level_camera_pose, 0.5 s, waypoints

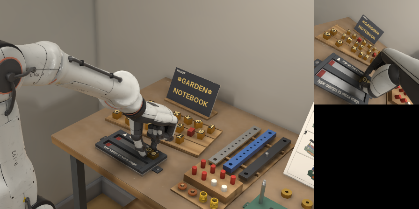R -1 830 1133, 1 100 1, 67 -2 74, 10, tips 22 44 176, 22 85 178, 10 64 89, -14 60 80, -31 60 72. Base. Camera 870, 1 52 86, 100 -3 0
R500707533501600501567498574010t500500500i500500500m500500500r500500500l500500500 B500500500

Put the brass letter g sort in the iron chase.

R500704534502600501567498574021t499492500i499510499m499500503r500497503l500499502
